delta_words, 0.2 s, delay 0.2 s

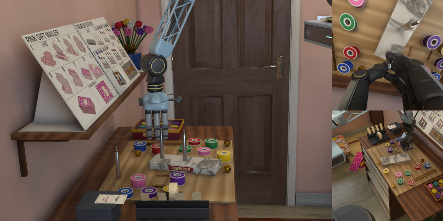R -59 540 1720, 0 100 0, 4 0 -100, 0, tips 0 -7 174, 30 3 176, 0 11 178, -30 0 174. Camera 680, -1 25 97, 100 4 0

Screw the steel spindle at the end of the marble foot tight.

R right 6 away 10 cw 50t500516492i500494498m500486494r500500500
